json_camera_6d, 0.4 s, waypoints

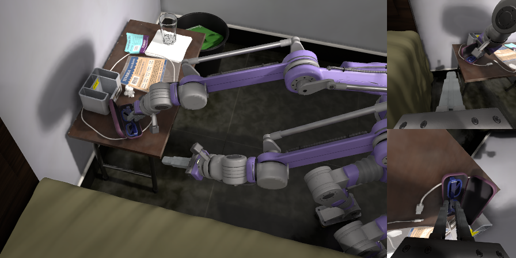R -212 -38 1451, -47 25 84, -87 -1 -49, 15. L -81 97 1262, -81 -6 58, 37 -82 44, 0. Camera 1194, 1 -58 -81
{"right": {"position": [-0.212, -0.038, 1.451], "rotation": [0.116, 0.968, -0.223, -0.873, -0.008, -0.487], "gripper": 0.015}, "left": {"position": [-0.081, 0.097, 1.262], "rotation": [-0.453, -0.570, -0.686, 0.369, -0.820, 0.438], "gripper": 0.000}}

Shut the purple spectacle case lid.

{"right": {"position": [-0.226, -0.059, 1.420], "rotation": [0.224, 0.855, -0.467, -0.727, -0.173, -0.665], "gripper": 0.015}, "left": {"position": [-0.081, 0.097, 1.262], "rotation": [-0.453, -0.570, -0.686, 0.369, -0.820, 0.438], "gripper": 0.000}}
